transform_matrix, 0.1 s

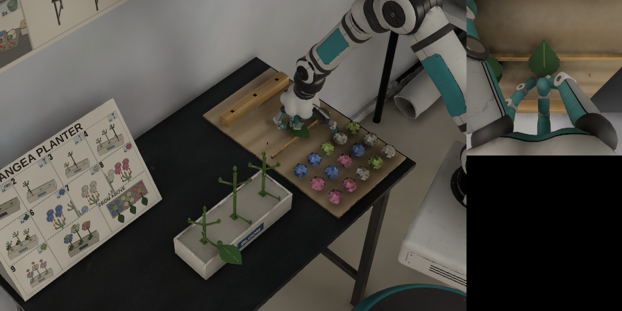R 600 -187 30, 21 -6 -97, 92 35 18, 91, tips 0 -118 127, -6 3 132, 14 19 147, 10 -16 110, -22 -7 147. Base. Camera 37 1121 1545, 32 -56 -76, -87 -49 0
matrix: -0.330 0.919 0.215 0.600 0.935 0.350 -0.062 -0.187 -0.132 0.180 -0.975 0.030; gripper: 0.091; thumb: 0.000 -0.118 0.127; index: -0.006 0.003 0.132; middle: 0.014 0.019 0.147; ring: 0.010 -0.016 0.110; little: -0.022 -0.007 0.147
base: 0.000 0.000 0.000

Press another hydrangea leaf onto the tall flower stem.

matrix: -0.329 0.920 0.214 0.600 0.935 0.349 -0.062 -0.187 -0.132 0.180 -0.975 0.030; gripper: 0.089; thumb: 0.000 -0.118 0.128; index: -0.007 0.003 0.132; middle: 0.012 0.017 0.147; ring: 0.011 -0.015 0.112; little: -0.018 -0.006 0.147
